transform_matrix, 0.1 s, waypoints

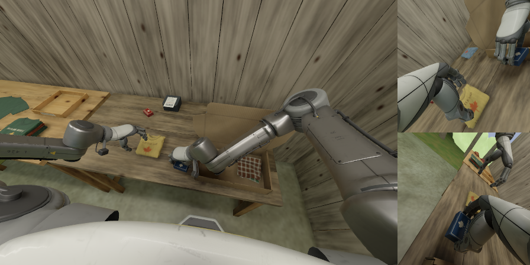R 402 139 110, 8 -2 -100, 18 98 0, 67, tips 12 11 134, 25 94 135, 6 94 135, -11 89 131. L 442 367 184, 8 -5 -100, -85 51 -9, 68, tips 12 -9 134, 25 -93 136, 7 -94 135, -12 -94 131. Base. Head 9 52. Camera 130 15 731, 61 9 -79, 15 -99 0
right matrix: -0.979 0.185 0.084 0.402 0.184 0.983 -0.018 0.139 -0.086 -0.002 -0.996 0.110; gripper: 0.067; thumb: 0.012 0.011 0.134; index: 0.025 0.094 0.135; middle: 0.006 0.094 0.135; ring: -0.011 0.089 0.131
left matrix: -0.516 -0.853 0.078 0.442 -0.856 0.514 -0.051 0.367 0.003 -0.093 -0.996 0.184; gripper: 0.068; thumb: 0.012 -0.009 0.134; index: 0.025 -0.093 0.136; middle: 0.007 -0.094 0.135; ring: -0.012 -0.094 0.131
base: 0.000 0.000 0.000
head: 0.150 0.900

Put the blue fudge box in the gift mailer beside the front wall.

right matrix: -0.976 0.201 0.084 0.399 0.200 0.980 -0.019 0.093 -0.086 -0.001 -0.996 0.122; gripper: 0.053; thumb: 0.011 0.021 0.133; index: 0.025 0.088 0.135; middle: 0.006 0.090 0.135
left matrix: -0.516 -0.853 0.078 0.442 -0.856 0.514 -0.050 0.367 0.003 -0.092 -0.996 0.183; gripper: 0.069; index: 0.025 -0.092 0.136; ring: -0.011 -0.094 0.131
head: 0.143 0.901
